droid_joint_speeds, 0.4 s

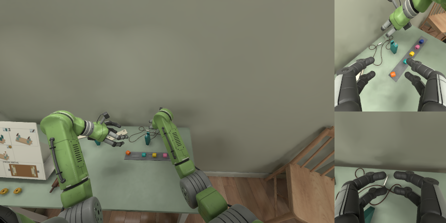R joints -27 28 18 69 24 -95 140, 683 81 53, 55 19 -81, 12 -98 -14, 14, tips 18 -15 131, 18 15 131, -18 15 131, -18 -15 130. L joints 30 -21 84 65 102 -144 91, 512 252 170, 43 -51 -74, -77 -64 0, 70, tips 18 43 145, 18 -43 146, -18 -43 146, -18 43 146. Torso joints 634. Base. Camera 118 4 670, 76 2 -65, 3 -100 0

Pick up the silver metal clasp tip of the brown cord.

[-0.09, 0.32, -0.14, -0.40, -0.19, 0.08, 0.26, 0.89, 0.000, 0.000, 0.000, 0.000, 0.000, 0.000, 0.000, 0.000, 0.000, 0.000, 0.000, 0.000, 0.00, -0.01, 0.00, 0.00, 0.00, 0.00, 0.00, 0.45, 0.000, 0.000, 0.000, 0.000, 0.000, 0.000, 0.000, 0.000, 0.000, 0.000, 0.000, 0.000, 0.000, 0.000, 0.000, 0.000]
